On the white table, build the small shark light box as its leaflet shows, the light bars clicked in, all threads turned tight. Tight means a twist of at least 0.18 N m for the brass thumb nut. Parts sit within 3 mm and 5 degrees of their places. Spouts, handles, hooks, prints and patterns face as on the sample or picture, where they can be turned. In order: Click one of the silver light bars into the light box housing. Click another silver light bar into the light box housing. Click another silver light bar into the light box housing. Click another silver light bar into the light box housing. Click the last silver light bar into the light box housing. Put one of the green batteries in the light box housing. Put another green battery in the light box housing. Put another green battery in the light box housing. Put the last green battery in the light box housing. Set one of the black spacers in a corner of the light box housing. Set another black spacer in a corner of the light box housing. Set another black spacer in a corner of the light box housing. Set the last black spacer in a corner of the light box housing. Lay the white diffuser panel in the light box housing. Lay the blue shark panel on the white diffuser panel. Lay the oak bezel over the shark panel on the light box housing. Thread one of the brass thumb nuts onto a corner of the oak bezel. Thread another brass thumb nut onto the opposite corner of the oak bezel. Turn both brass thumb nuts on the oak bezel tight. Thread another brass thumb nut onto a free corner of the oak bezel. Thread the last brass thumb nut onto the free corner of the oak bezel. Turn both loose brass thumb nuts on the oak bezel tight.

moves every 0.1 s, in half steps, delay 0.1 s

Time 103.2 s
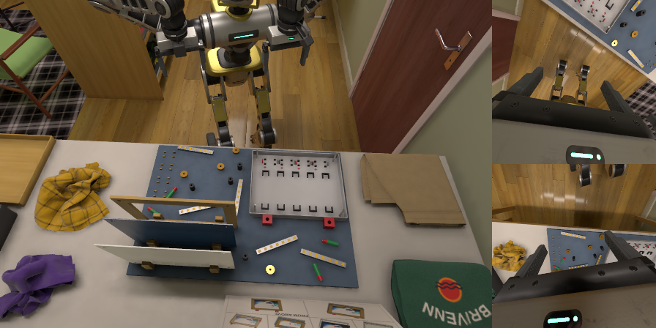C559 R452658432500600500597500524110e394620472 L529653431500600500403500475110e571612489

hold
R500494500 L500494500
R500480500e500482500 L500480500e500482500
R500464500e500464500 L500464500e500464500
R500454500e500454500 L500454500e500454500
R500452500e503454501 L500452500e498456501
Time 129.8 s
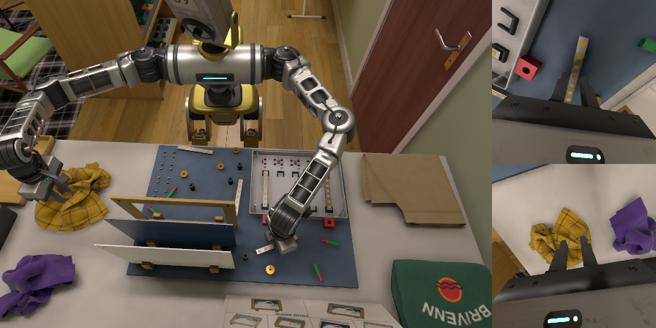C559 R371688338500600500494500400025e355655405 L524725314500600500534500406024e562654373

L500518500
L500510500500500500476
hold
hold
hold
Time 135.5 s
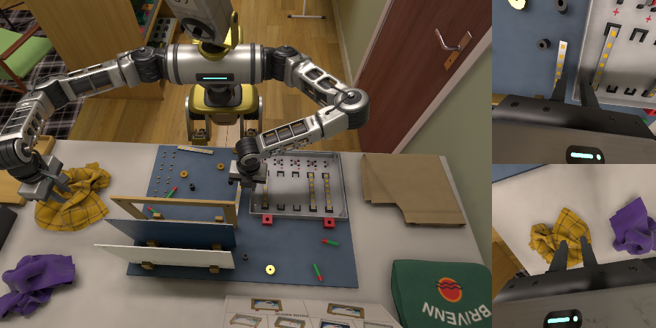C559 R371688338500600500494500400025e355655405 L499716357500600500599500487024e568642378

L467534487
L487526494
hold
hold
hold
L503514501
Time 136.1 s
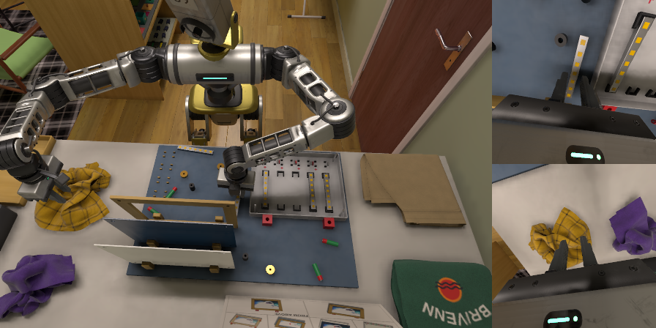C559 R371688338500600500494500400025e355655405 L492721354500600500599500486024e559646373

L504530502
L502534503
L501528502500502500500
L500518500
L500510500
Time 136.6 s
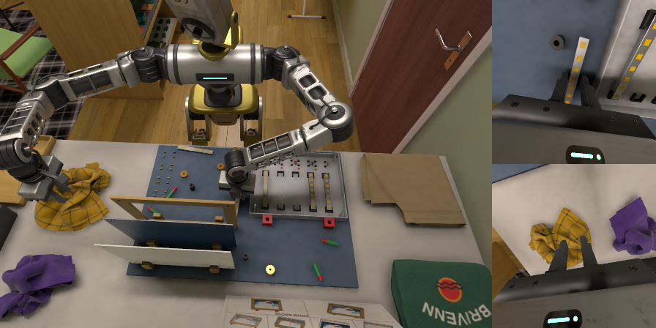C559 R371688338500600500494500400025e355655405 L493727355500600500599500486024e559649372

hold
hold
L500500500500500500476
hold
hold
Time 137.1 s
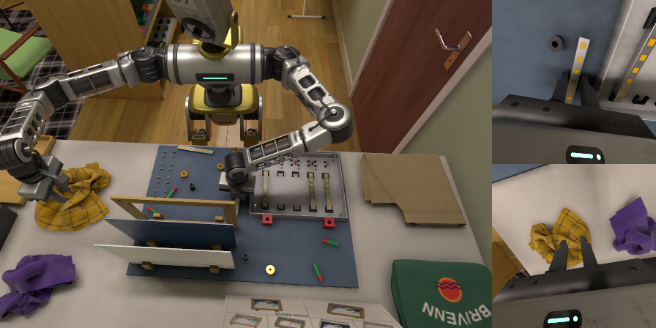C559 R371688338500600500494500400025e355655405 L493729355500600500599500485014e559650372

hold
L500496500
L504472502
L508448509
L528442532500498500500
L550452554500494500500e559462537
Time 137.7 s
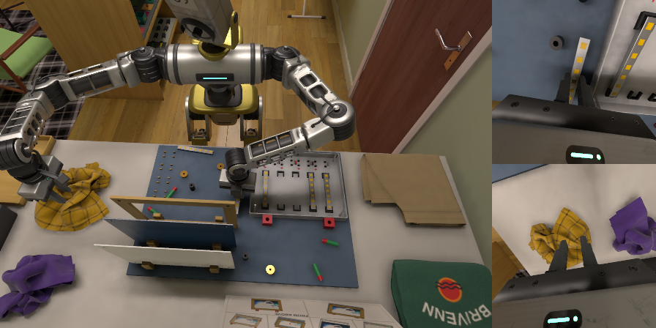C559 R371688338500600500494500400025e355655405 L494723356500600500599500485014e560647373

L569472564500494500500
L583490558502494499500
L595500528502494499500
L600504493502494499500
L592512472502494499500
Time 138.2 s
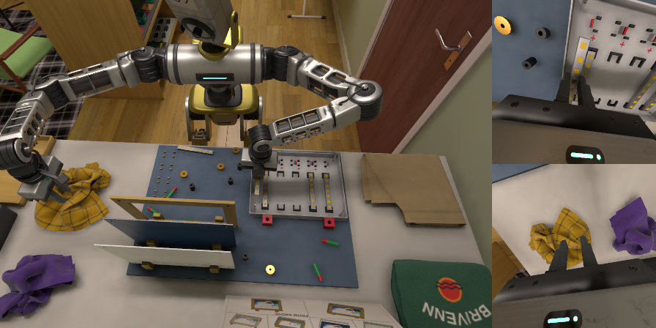C559 R371688338501600500494500400025e355655405 L515716368500600499600500491014e584644390

L579522465500494500500
L552534474
L525540488
L507528496e498502497
Le495496496
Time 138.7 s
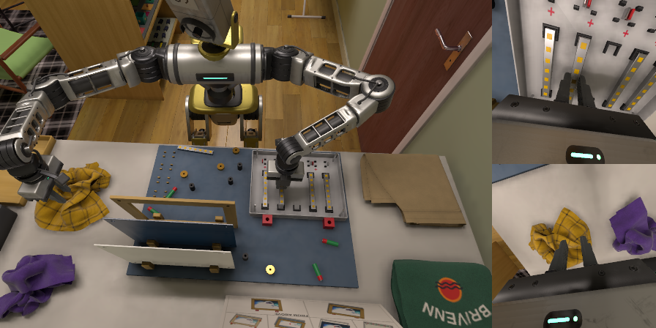C559 R371688338500600500494500400025e355655405 L530723362499600500600501494014e590648396

L499500498
hold
hold
L500506500
L499514498
L500520500
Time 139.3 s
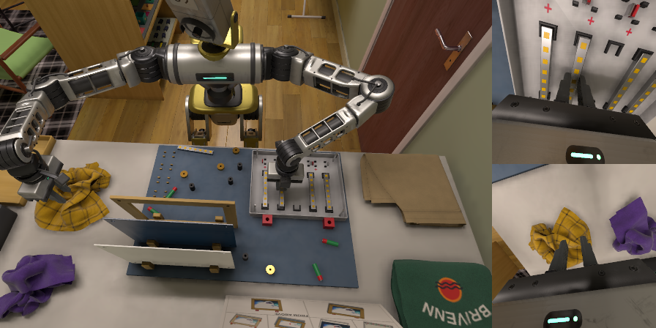C559 R371688338500600500494500400025e355655405 L530725362500600500600500494014e590648396

L499522503502500499500
L503530505503500498500
L504532507503500498500
L504534507
L505534509
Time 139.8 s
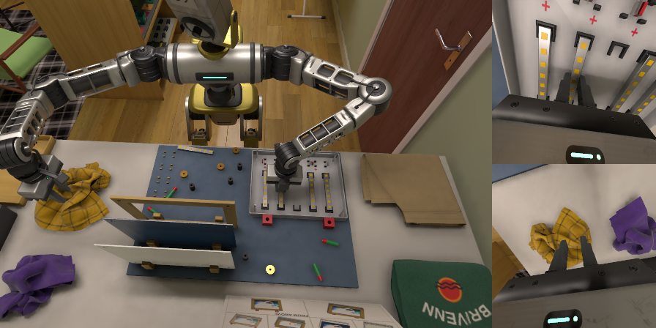C559 R370688339501600500494500400025e355655405 L530728362500600500600500494014e589649395

hold
hold
L502518503
L501506502503500501510
L500502500
L500502500500500500500
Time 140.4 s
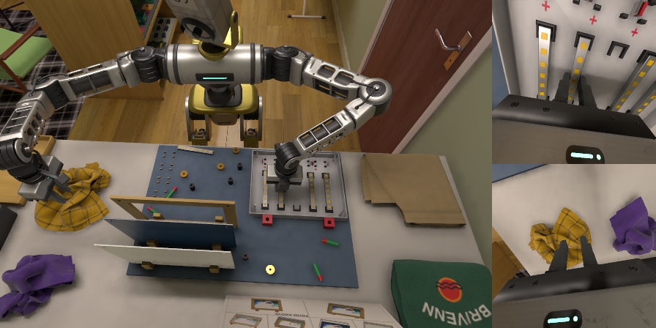C559 R371688338500600500494500400025e355655405 L530728362500600500600500494024e590650395

hold
hold
hold
L498474501
L491448505500502500500
L466438517500520500500
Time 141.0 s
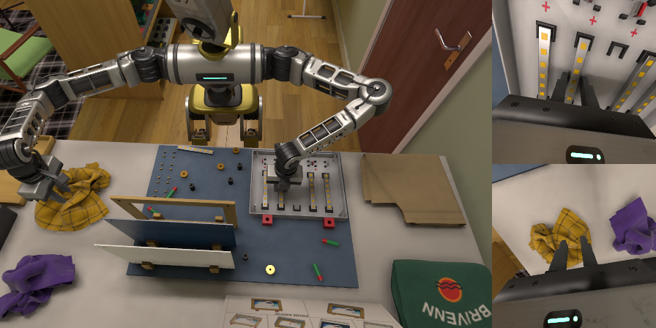C559 R371688338500600500494500400025e355655405 L530724362500600500600500494024e590648396

L440448532500538500500e472466475
L420468542500552500500
L410488548500558500500
L406498550502558499500
L406500550501558502500
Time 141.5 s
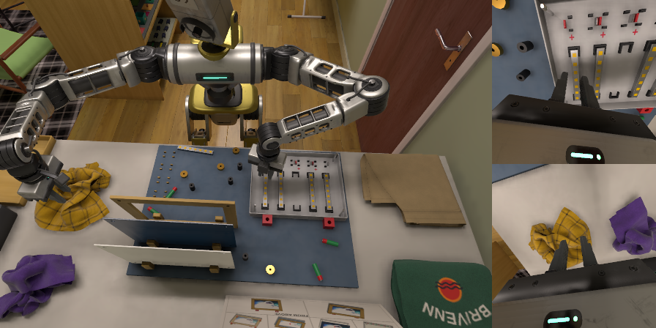C559 R371688338500600500494500400025e355655405 L514715371500600499592499460024e581642388

L406500550501558502500e412488445
L406500550501558502500
L405500548500558500500
L408502549501558502500
L408500549501558502500
